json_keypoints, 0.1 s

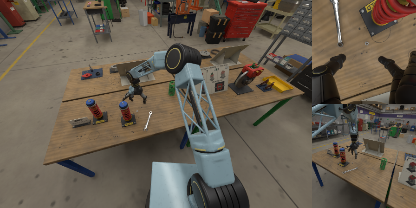R 721 412 143, -3 0 -100, 20 98 0, 95, tips 0 -65 176, 30 124 157, 0 53 178, -30 125 157. Camera 18 207 934, 65 3 -76, 5 -100 0
{"arm": {"points": [724.9, 411.4, 262.8, 709.6, 355.4, 143.0, 732.7, 468.3, 142.7], "thumb": [0.0, -65.4, 176.4], "index": [30.3, 124.4, 157.0], "middle": [0.0, 53.2, 178.1], "ring": [-30.3, 124.7, 156.9]}}

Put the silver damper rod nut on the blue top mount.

{"arm": {"points": [713.6, 421.2, 215.5, 707.6, 373.8, 95.4, 717.4, 469.4, 95.6], "thumb": [0.0, -56.4, 175.9], "index": [30.3, 123.9, 157.7], "middle": [0.0, 41.2, 170.6], "ring": [-30.3, 124.8, 157.1]}}
